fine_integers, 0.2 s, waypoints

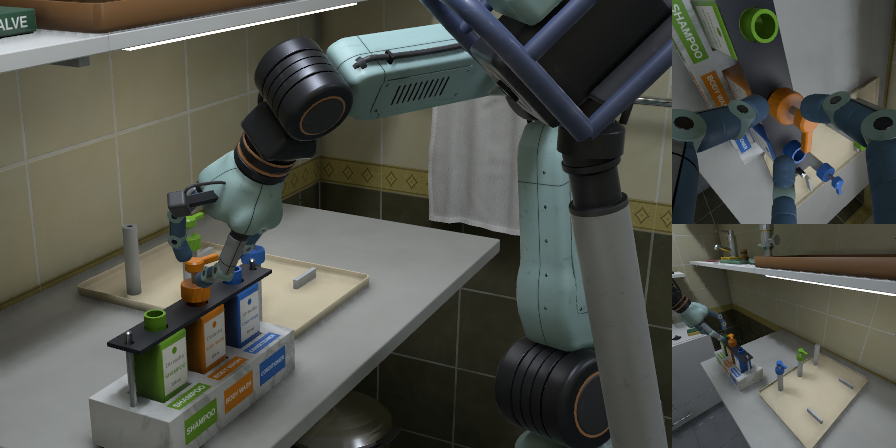R 401 71 1050, 47 -31 -82, 24 -86 46, 40, tips 0 -20 147, 18 11 147, -37 21 148. Base. Camera 207 1044 1428, 5 -95 -32, -100 -5 0
40076,7144,104990,26180,4802,5960,4038,0,-2032,14741,1849,1070,14693,-3715,2143,14768,0,0,0

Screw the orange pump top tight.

40080,7140,104974,26179,4803,5957,4658,0,-3130,14632,2742,1586,14647,-2720,1540,14666,3,-13,1
